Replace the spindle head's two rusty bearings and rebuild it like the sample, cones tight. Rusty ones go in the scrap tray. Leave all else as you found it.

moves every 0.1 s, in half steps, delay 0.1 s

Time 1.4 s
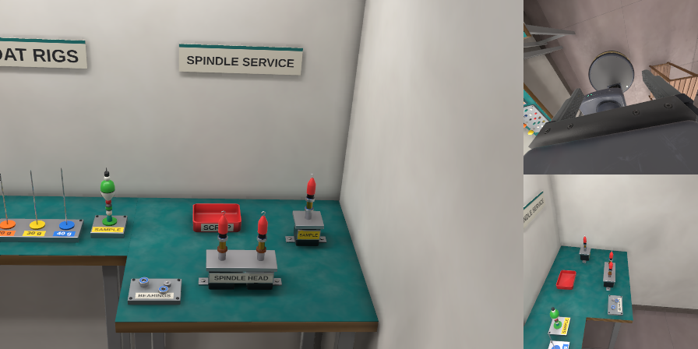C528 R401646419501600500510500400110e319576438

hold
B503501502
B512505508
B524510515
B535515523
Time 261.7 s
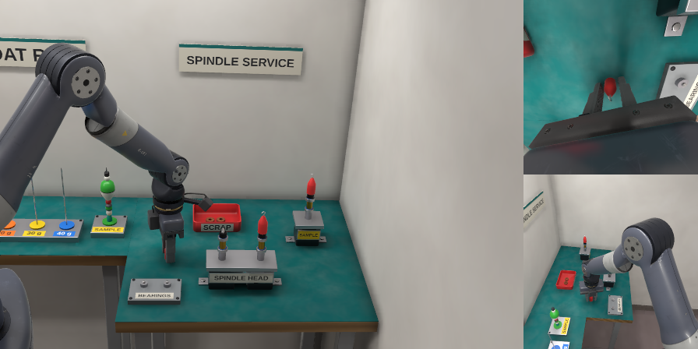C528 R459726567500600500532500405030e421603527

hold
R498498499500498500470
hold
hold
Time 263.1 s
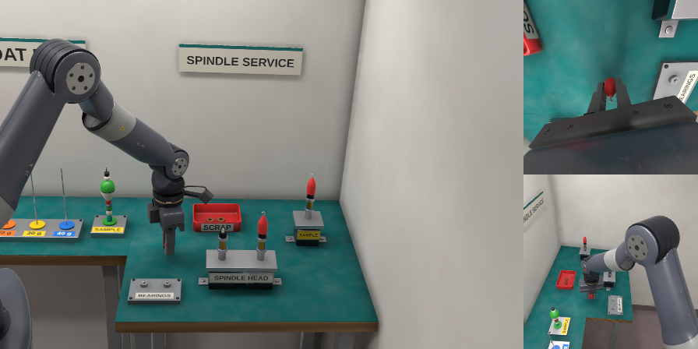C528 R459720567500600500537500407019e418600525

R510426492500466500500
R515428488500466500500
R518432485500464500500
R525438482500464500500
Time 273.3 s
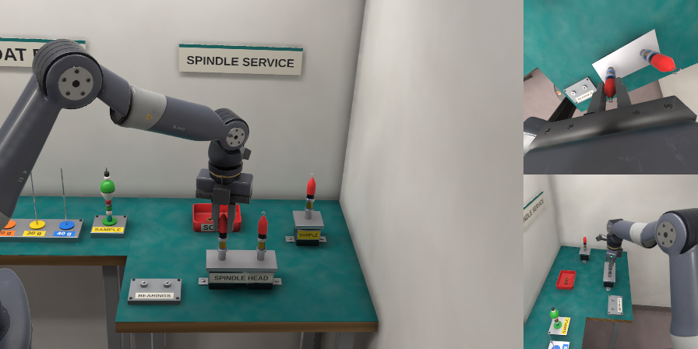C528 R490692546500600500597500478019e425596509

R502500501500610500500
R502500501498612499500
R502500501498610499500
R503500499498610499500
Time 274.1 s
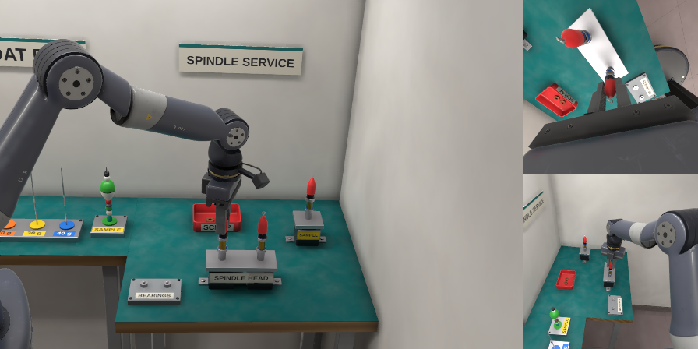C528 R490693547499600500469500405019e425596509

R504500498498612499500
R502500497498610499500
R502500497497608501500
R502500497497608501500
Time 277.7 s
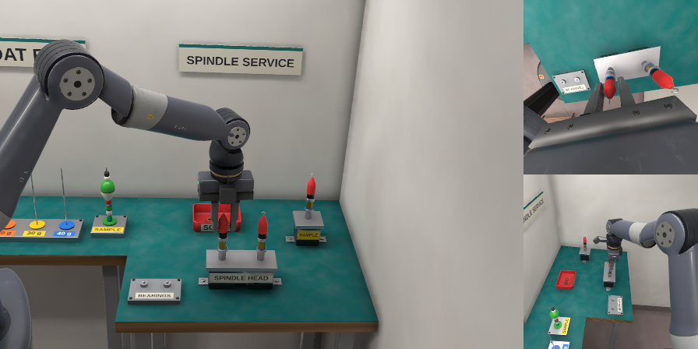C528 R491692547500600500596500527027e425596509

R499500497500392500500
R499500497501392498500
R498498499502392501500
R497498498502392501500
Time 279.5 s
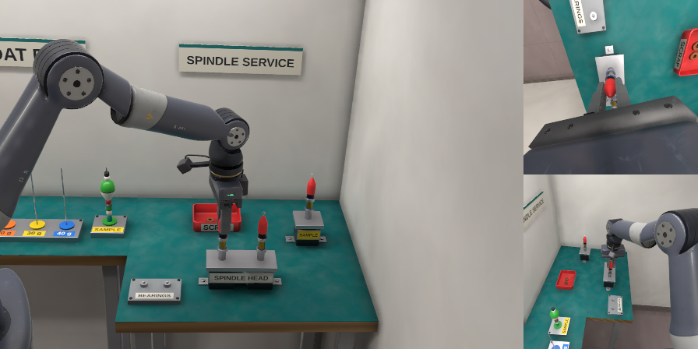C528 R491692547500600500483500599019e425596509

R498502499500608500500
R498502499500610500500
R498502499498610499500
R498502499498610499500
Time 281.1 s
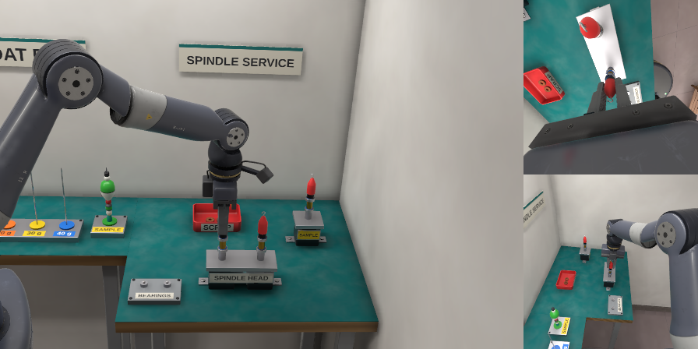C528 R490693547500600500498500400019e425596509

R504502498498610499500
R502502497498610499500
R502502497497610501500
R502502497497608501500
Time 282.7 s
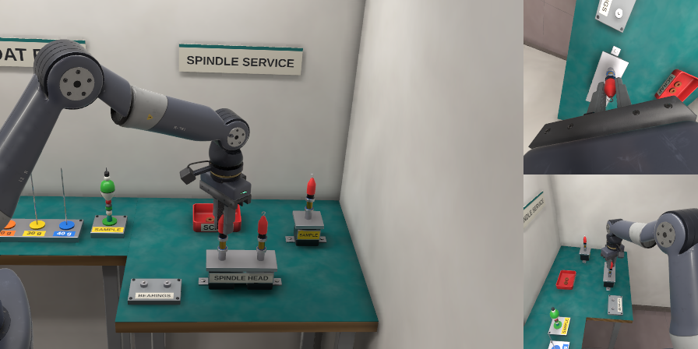C528 R490693547500600500429500570023e425596509

R499498497500406500500
R498498499502396501500
R498498499502394501500
R499498497500392500500
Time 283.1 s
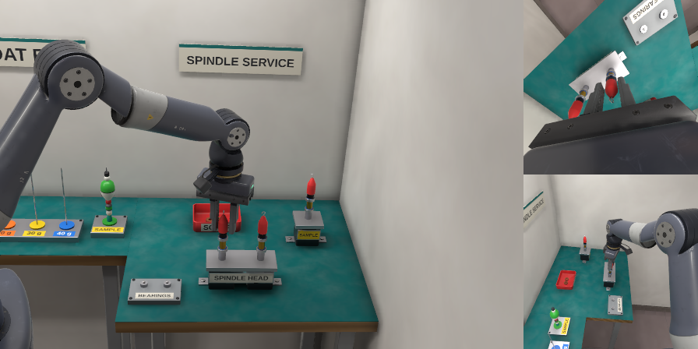C528 R490693547500600500401500514028e425596509

R499498497500390500500
R498498499502392501500
R498498499502392501500
R498500499502392501500
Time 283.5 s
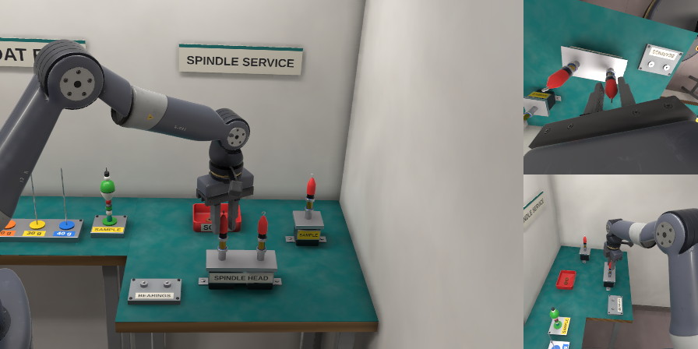C528 R490693546500600500429500430028e425596509

R498500499502394501500
R499498497500392500500
R499498497500392500500
R498498499502394501500
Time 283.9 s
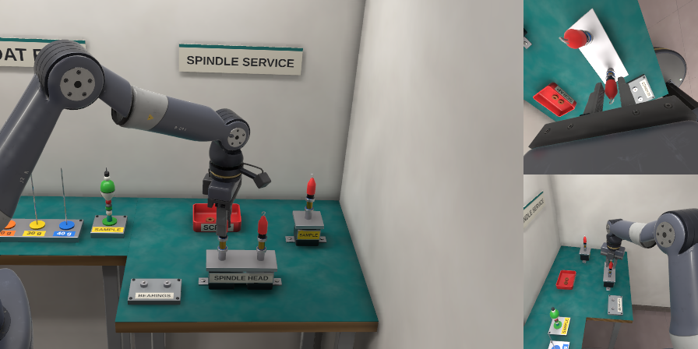C528 R491693546500600500493500400028e425596509

R498498499502392501500
R499498497500394500500
R499500497500392500500
R498500499502392501500
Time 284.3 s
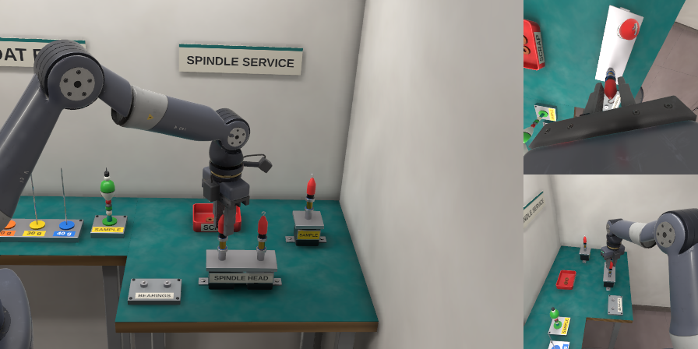C528 R491693546500600500567500426028e425596509

R498498499502392501500
R498498499500394500500
R499498497500394500500
R499498497502392501500
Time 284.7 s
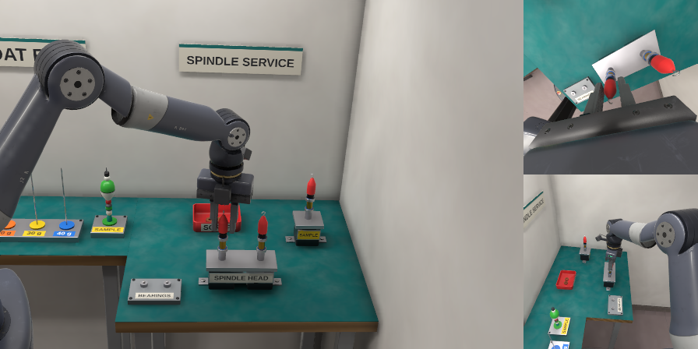C528 R490693547500600499600500498028e425596509

R499498497502394501500
R498500499503394499500
R498500499503392499500
R498498499500392500500
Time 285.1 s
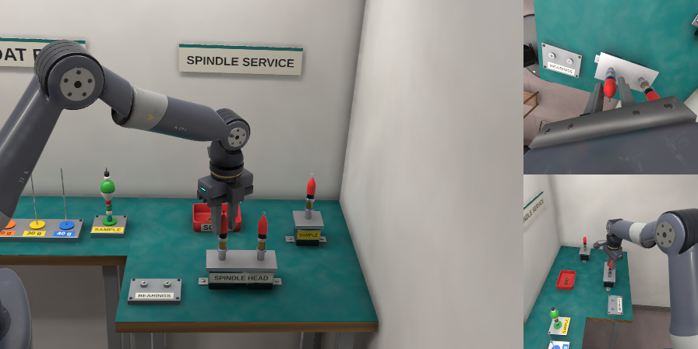C528 R491693547500600500570500571028e425596509

R498498499500392500500
R498498499500392500500
R499498497500398500500
R499498497502438501500
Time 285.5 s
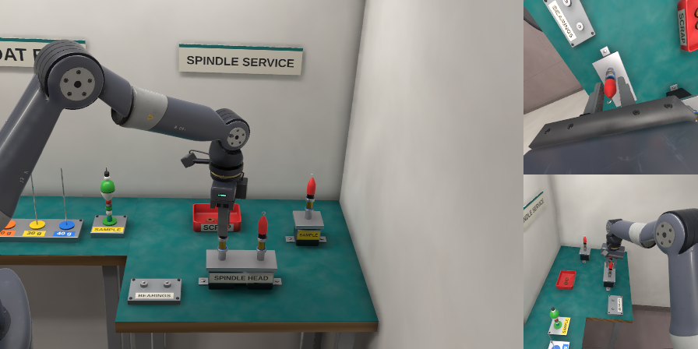C528 R490693547500600500496500600028e425596509

R499498497502478501500
hold
R498498499500500500472
hold
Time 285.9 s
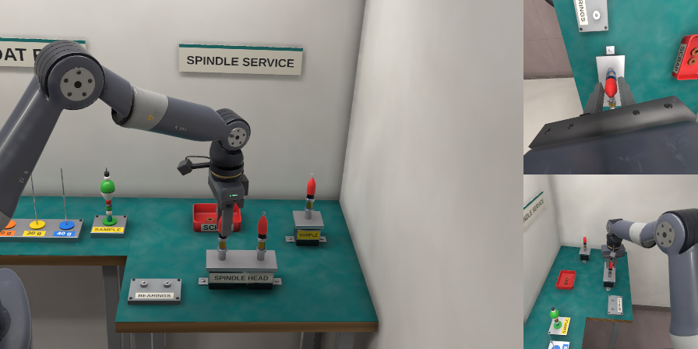C528 R491693546499600500468500595028e425596509

hold
hold
hold
hold
R499500497499548497500
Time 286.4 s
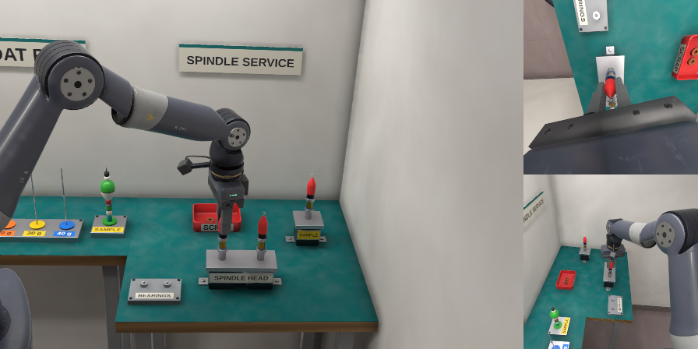C528 R490693547499600500468500595019e425597509

R499502497499594497500
R498502499498608499500
R498502499498610499500
R498502499498610499500
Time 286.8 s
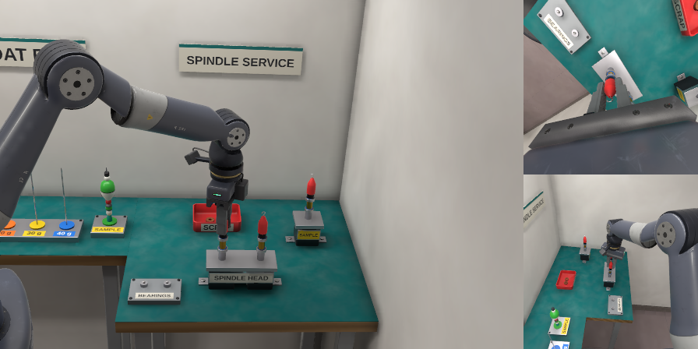C528 R490693546500600500533500594019e425596509

R498502499498610499500
R498502499498610499500
R500502500499610502500
R500502500499610502500
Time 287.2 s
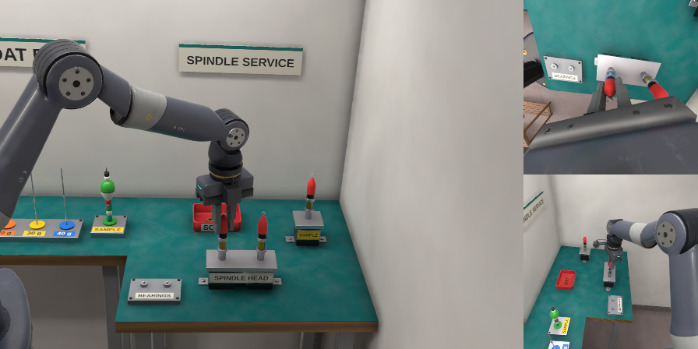C528 R490693546500600500592500540019e425596509

R500502500498612499500
R500502500498610499500
R500502500500610500500
R500502500500610500500
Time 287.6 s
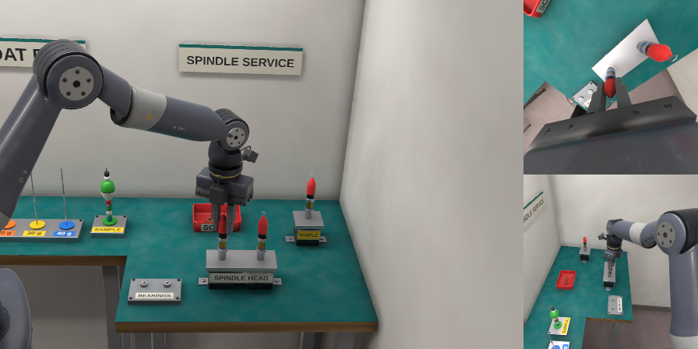C528 R490693546500600500591500458019e425596509

R502502501498610499500
R503502499498608499500
R503502499498608499500
R503502499498610499500
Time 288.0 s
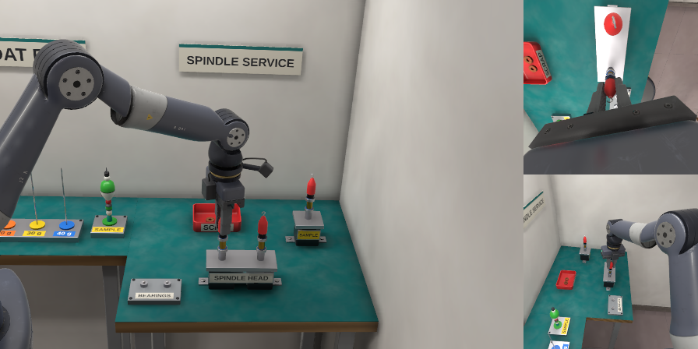C528 R490693546500600500531500405019e425596509

R503502499498612499500
R503502499498608499500
R501502498498608499500
R502502497498612499500
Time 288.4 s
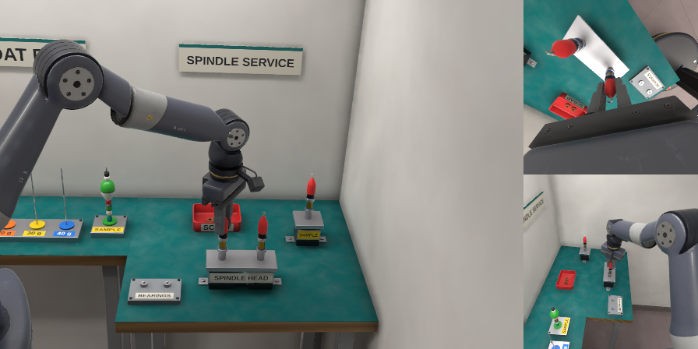C528 R490693547499600501450500413019e425596509

R502502497498610499500
R502502497496608500500
R502502497496610500500
R502502497498612499500
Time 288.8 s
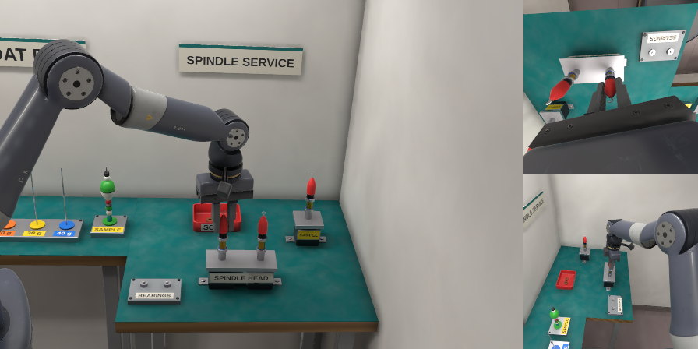C528 R490693547500600500402500479019e425596509

R500502496498612499500
R499502497498608499500
R499502497498604499500
R499502497498564499500
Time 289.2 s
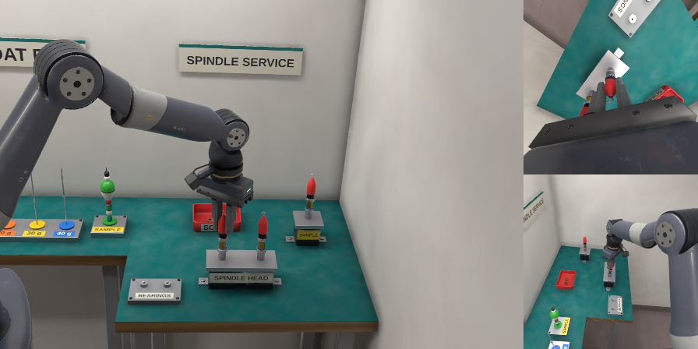C528 R490693547500600500418500558019e425596509

hold
hold
hold
R499500497500484500510
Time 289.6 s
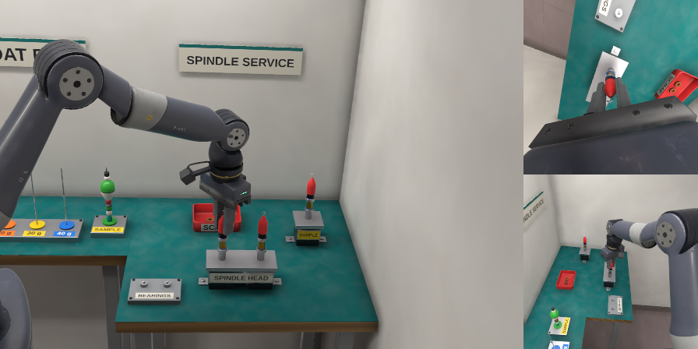C528 R490693547500600500431500572019e425596509

R499500497500464500508
R499500497498432499500
R499498497500406500500
R498498499500396500500
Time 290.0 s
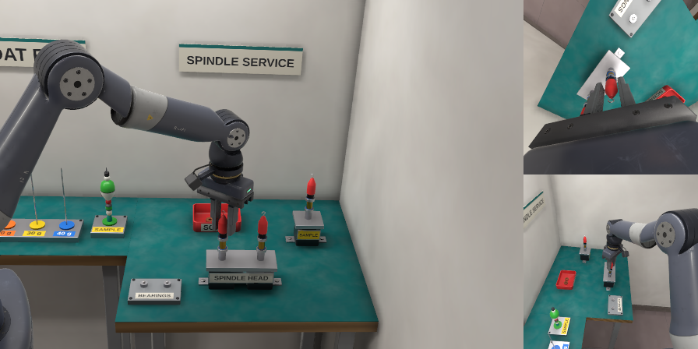C528 R491693547500600500409500542027e425596509

R498498499500394500500
R498498499500392500500
R499498497502392501500
R499498497502392501500
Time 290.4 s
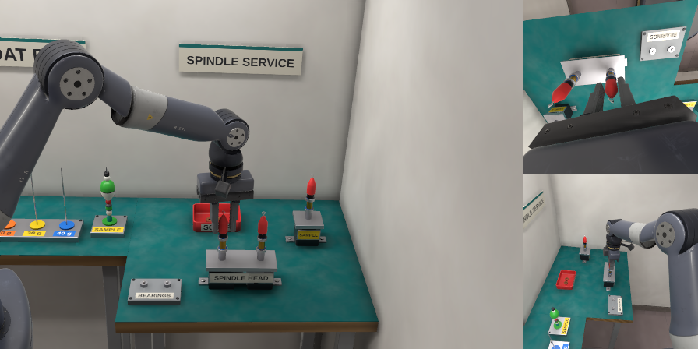C528 R491693547500600500407500463027e425596509

R498498499500394500500
R498498499500392500500
R498500499502394501500
R499500497502392501500
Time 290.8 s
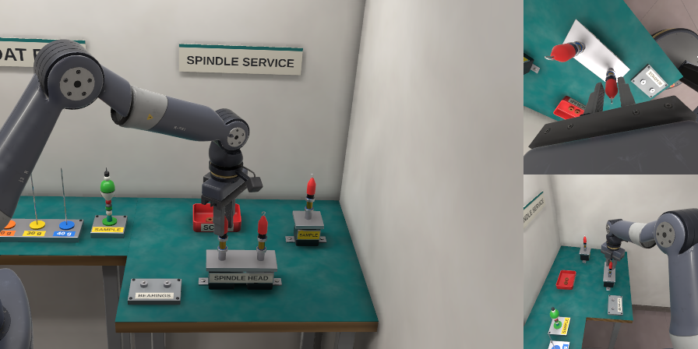C528 R491693547500600500463500407027e425596509

R499498497500392500500
R498498496500394500500
R498498499500392500500
R498498499500392500500
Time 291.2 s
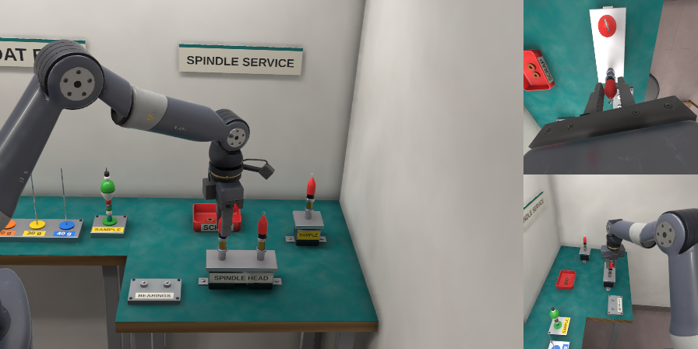C528 R490693546500600500541500409027e425596509

R498498499502392501500
R499500497502394501500
R499500497500392500500
R498498499500394500500
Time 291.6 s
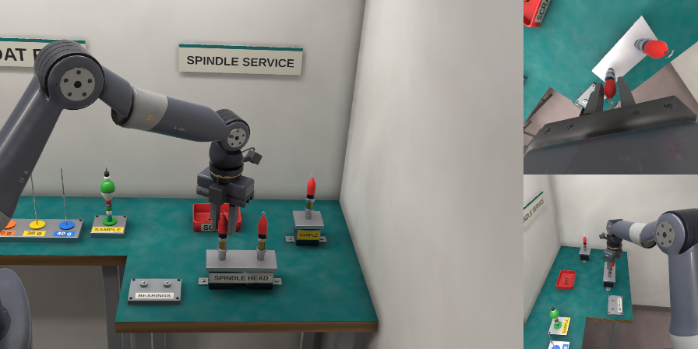C528 R491693546500600500595500468027e425596509

R498498499502392501500
R498498499502392501500
R499498497500392500500
R499498497501392498500
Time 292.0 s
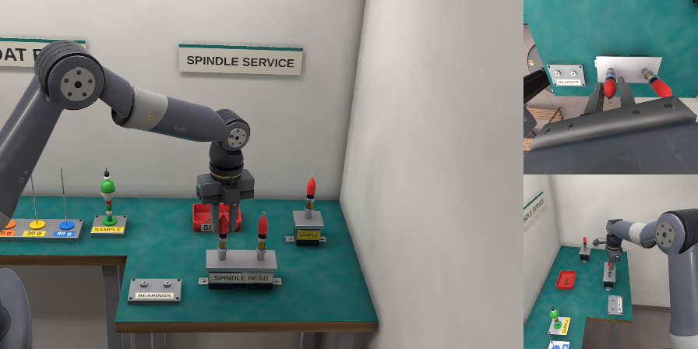C528 R490693547500600500589500546027e425597509

R498498499502392501500
R498498499502392501500
R498500499500392500500
R499500497501394498500
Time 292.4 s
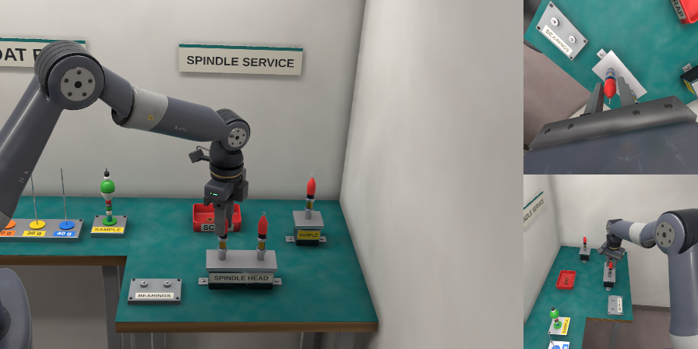C528 R491693547500600500527500596027e425597509

R499498497502402501500
R499498497500438500500
R498498499500476500500
hold
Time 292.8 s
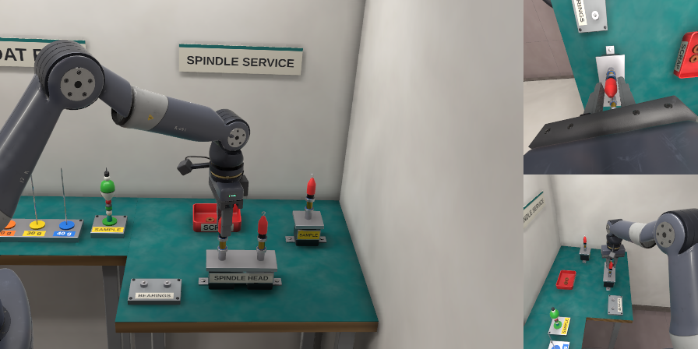C528 R491693546500600500469500595027e425597509

R499498497500502500473
hold
hold
hold
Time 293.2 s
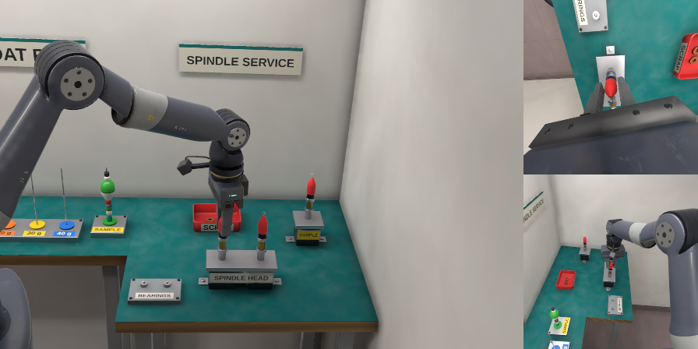C528 R491693546500600499470500595027e425597509

hold
hold
hold
hold
R498500499500542500500
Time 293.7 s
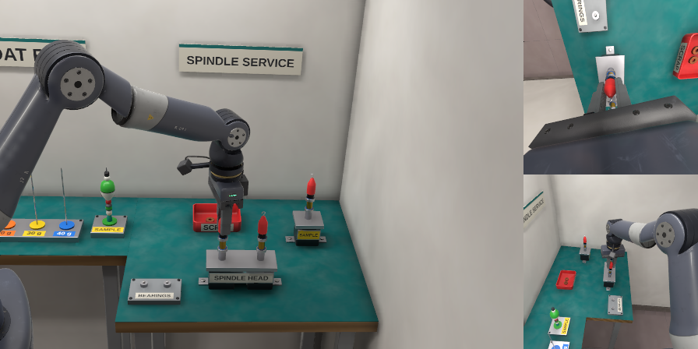C528 R491693547500600500470500595019e425597509

R498500499500586500500
R498502499500602500500
R498502499498602499500
R498502499498604499500
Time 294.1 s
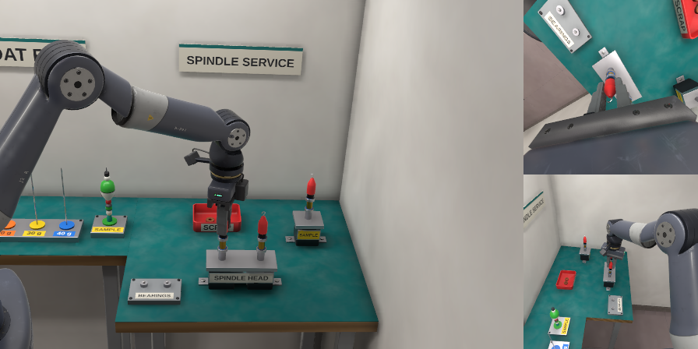C528 R491693546500600500530500596019e425597509

R498502499498604499500
R498502499498602499500
R498502499498604499500
R500502500498602499500
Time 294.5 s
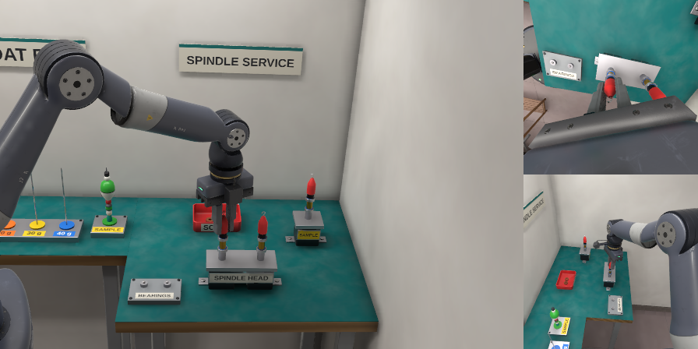C528 R490693546500600500589500546019e425596509

R500502500498602499500
R500502500498602499500
R500502500498604499500
R500502500500604500500
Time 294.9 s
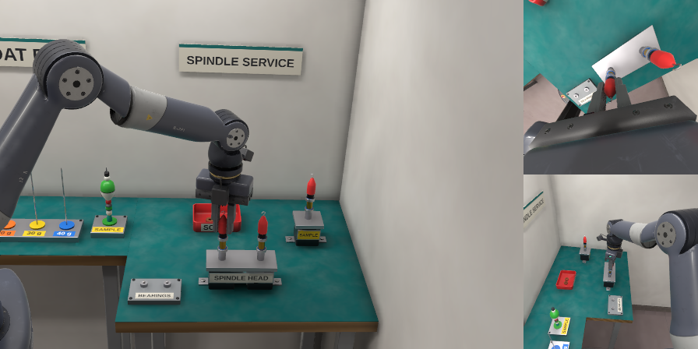C528 R490693546500600500596500471019e425596509

R502502501500604500500
R502502501498602499500
R503502499498604499500
R503502499498604499500
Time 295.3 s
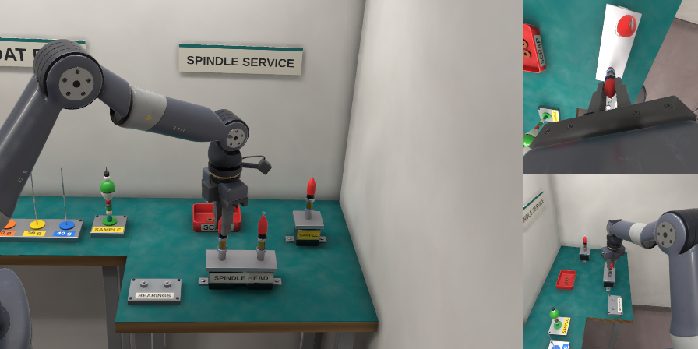C528 R490693546500600500538500407019e425596509

R503502499498604499500
R503502499498604499500
R503502499498602499500
R503502499498606499500
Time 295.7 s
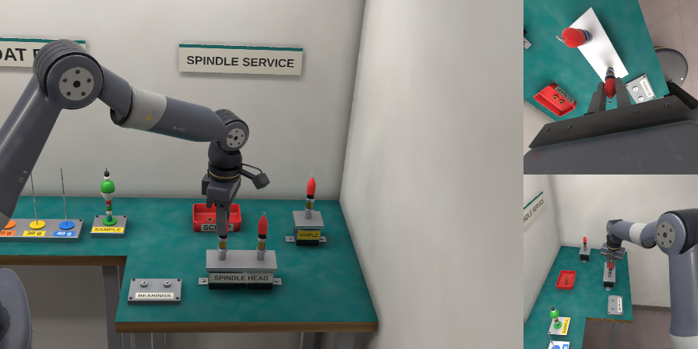C528 R490693547500600500471500404019e425596509

R501502498498606499500
R499502497498608499500
R498500499500606500500
R500500500500606500500
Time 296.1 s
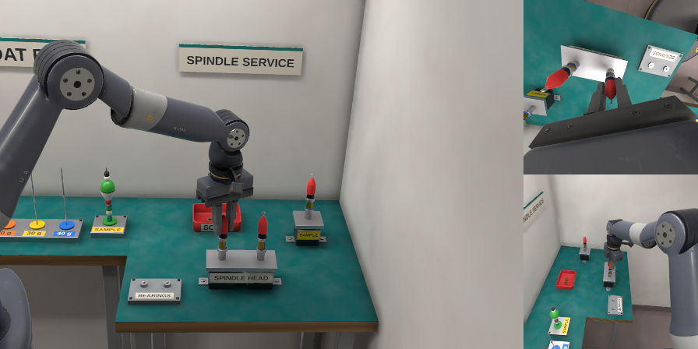C528 R490693546500600500412500452019e425596509

R500500500500598500500
R500500500498562499500
R500500500500524500500
hold
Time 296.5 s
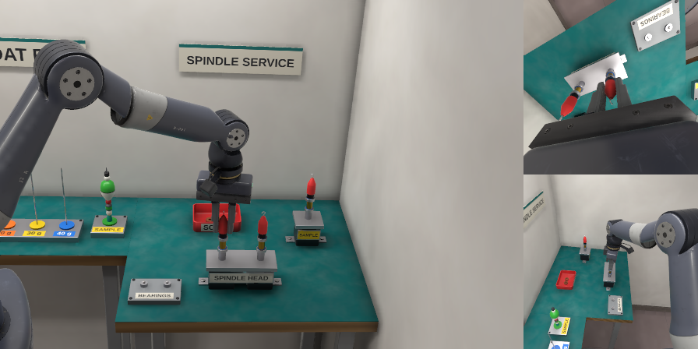C528 R490693546500600500400500507019e425596509

hold
R500500500500500500513
hold
hold
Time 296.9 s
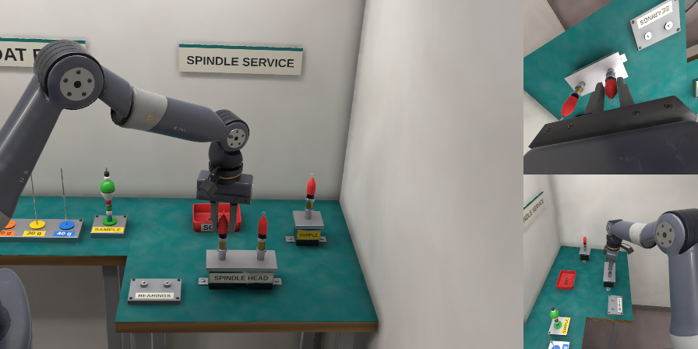C528 R490693547500600500400500507030e425596509

hold
hold
R499492497
R499482497
R498466499
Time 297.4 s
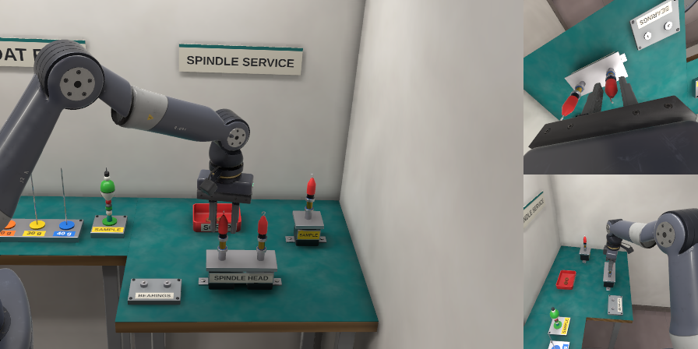C528 R490692546500600500400500507032e425596509

R498452499
R500440500
R499434497500500500514
R494424494
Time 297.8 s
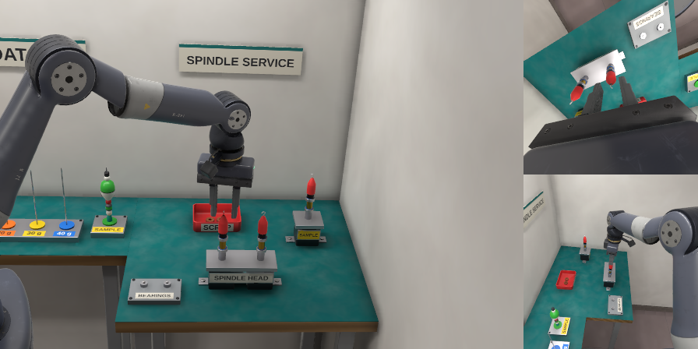C528 R491682547500600500400500507032e423594507

R485420491500498500525
R476434485500492500500
R468454480500482500520
R466474479500474500500
